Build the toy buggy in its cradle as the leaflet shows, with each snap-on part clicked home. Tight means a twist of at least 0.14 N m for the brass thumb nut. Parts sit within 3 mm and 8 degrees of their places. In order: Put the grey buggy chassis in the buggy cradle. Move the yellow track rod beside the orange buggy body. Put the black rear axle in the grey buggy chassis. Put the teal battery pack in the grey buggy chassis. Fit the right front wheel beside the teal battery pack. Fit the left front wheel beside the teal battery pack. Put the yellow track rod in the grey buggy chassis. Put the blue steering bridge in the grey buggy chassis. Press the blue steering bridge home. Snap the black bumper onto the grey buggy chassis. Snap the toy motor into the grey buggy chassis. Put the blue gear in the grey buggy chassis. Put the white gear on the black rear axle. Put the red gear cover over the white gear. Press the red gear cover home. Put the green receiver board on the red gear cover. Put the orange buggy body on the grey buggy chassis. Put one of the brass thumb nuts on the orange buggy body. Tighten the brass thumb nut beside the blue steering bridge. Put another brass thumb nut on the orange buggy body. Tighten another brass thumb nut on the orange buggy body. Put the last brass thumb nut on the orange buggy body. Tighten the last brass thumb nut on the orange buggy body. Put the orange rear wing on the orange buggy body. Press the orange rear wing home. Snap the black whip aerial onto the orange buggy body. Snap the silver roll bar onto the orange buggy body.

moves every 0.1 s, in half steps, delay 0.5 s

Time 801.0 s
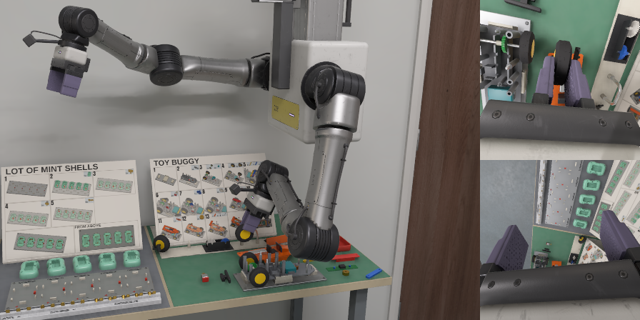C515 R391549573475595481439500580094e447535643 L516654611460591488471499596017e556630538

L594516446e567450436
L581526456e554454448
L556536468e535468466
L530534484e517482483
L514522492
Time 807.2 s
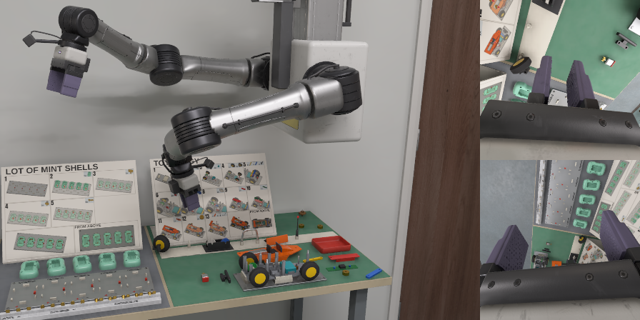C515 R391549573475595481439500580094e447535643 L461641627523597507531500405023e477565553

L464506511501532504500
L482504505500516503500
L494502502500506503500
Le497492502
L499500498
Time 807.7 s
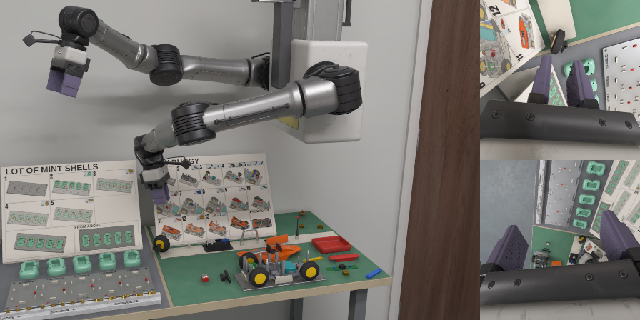C515 R391549573475595481439500580094e447535643 L440641635520598494470501405023e475567575

hold
hold
hold
L509508496505500514500
L520520491511500529500
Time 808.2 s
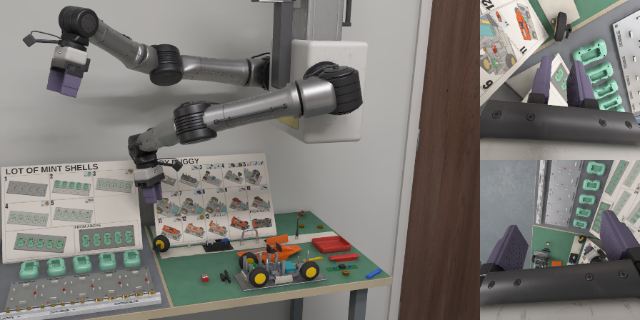C515 R391549573475595481439500580094e447535643 L438641635518598493463500407023e475566578

L530538484516500545500
L535552483522500556500
L535556488524500556500
L532552490524502552500e513526452
L524548493520502547500e518544463
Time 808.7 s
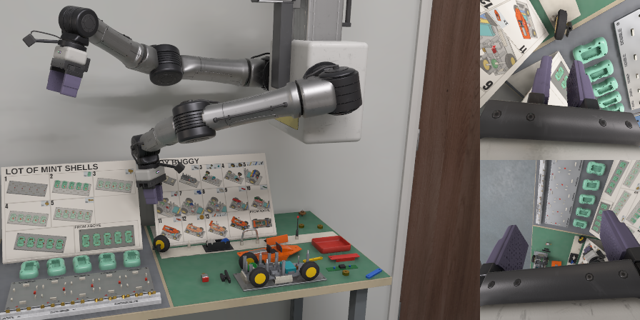C515 R391548573475595481439500580094e447535643 L440643635508600496463499407023e475565572

L517540496517500539500e523556470
L509528499512500528500
L503514498506500515500
L500506500503500508500
hold
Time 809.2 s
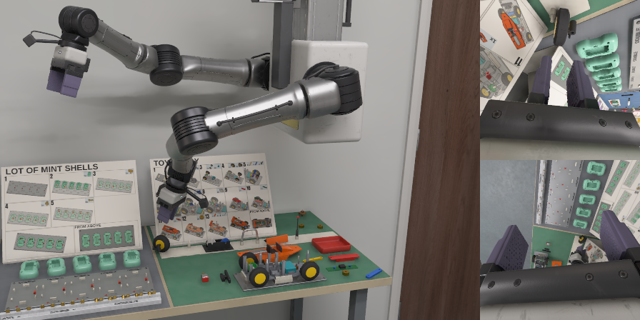C515 R391549573475595481439500580094e447535643 L448657631461591515462500407023e477571556

hold
L499500498
hold
hold
hold
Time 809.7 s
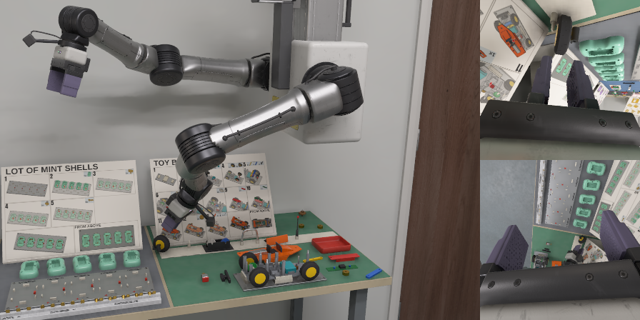C515 R391549573475595481439500580094e447535643 L450661631449583521463500407023e481578553

L498476501494500485500
L496450501487500468500
L482432505482500457500e473426524
L475428510479500449500e486460522
L467430516478502444500e488478542
L453434523476502441500e488482577
L448446524479502446500
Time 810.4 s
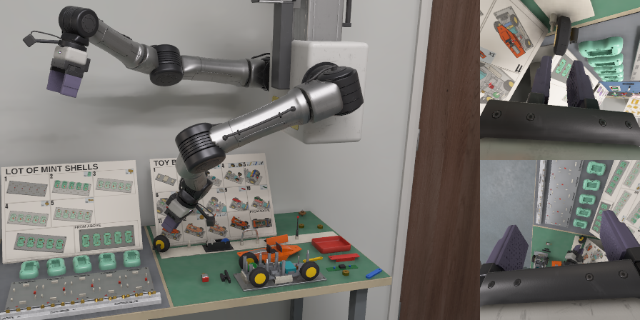C515 R391549573476595481439500580094e447535643 L449658631455587518463500407023e478570555

L459468521486502459500
L475488513490500475500
L487496506494500487500
L494498502498500494500
L494500499499500498500
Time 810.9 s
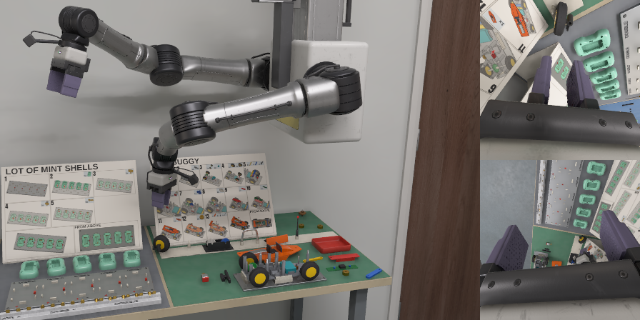C515 R391549573475595481439500580094e447535643 L440640634501600499462500407023e474564570

hold
hold
hold
L502504499501500502500
L511520495505500511500
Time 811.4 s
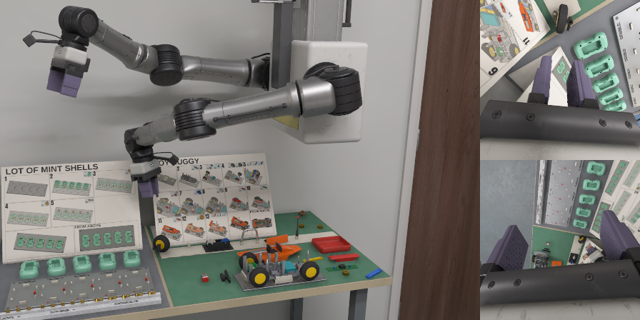C515 R391549573475595481439500580094e447535643 L435637637519598494462501408023e475565580

L524540488508500521500
L535568483513498532500e502516433
L536586485517498539500e507522437
L530580491517500535500e511530453
L521560495513500525500
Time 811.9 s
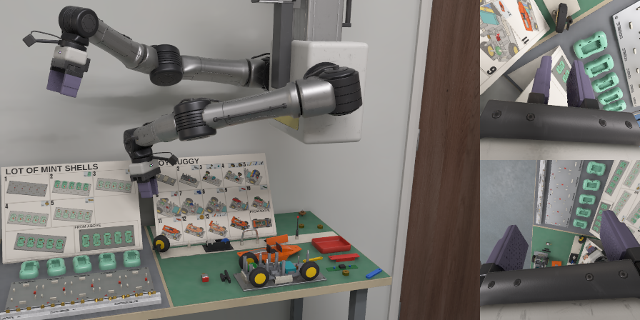C515 R391549573475595481439500580094e447535643 L435638637517598494462501408023e475566578

L509536499507500517500
L503518498503500508500
L500506500502500503500
hold
hold
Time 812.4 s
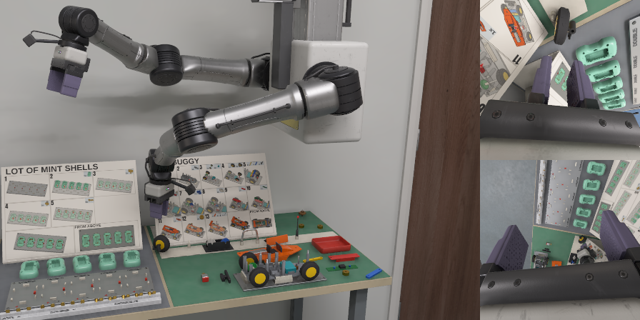C515 R391549573475595481439500580094e447535643 L443657634486599507462501407023e477572564

hold
L499476498495500489500
L497452500490500475500
L486430505485500464500
L480424509483500458500
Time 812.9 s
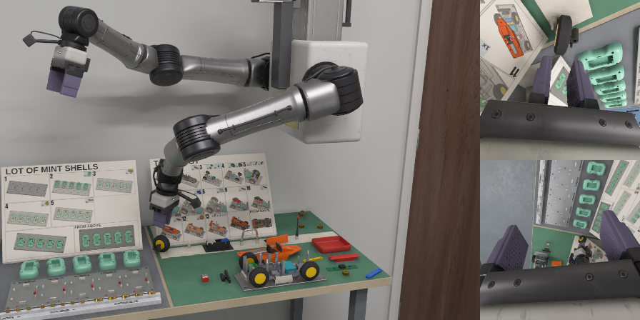C515 R391549573475595481439500580094e447535643 L443660633482598509462501407023e478574563

L476438512486500463500
L478464510491500472500
L485484506494500485500
L492492503495500493500
L497498500
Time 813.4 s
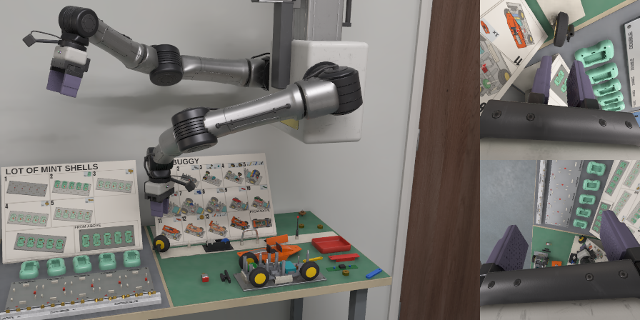C515 R391549573475595481439500580094e447535643 L441647634505600499463501407023e475568569

hold
L500500500500500500500
L500500500
hold
hold
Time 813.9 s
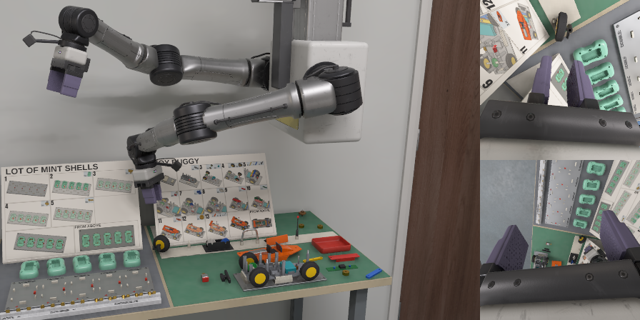C515 R391549573475595481439500580094e447535643 L438641635519598494463501407023e475567578

L505522497508500519505
L511546495515500539500e498500441
L519564489519498552500
L521568492524498559500
L523564494526500558500
L523556494522500553500e516536460
L518552495519500545500e522550468
L512548496515500536500
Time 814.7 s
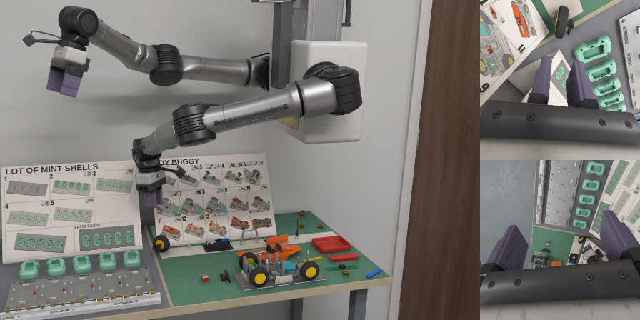C515 R391549573475595481439500580094e447535643 L439648635501600500463500407028e475568568

L508544497510500522500
L504536499505500511500
L500528500
L497524500
L499520498
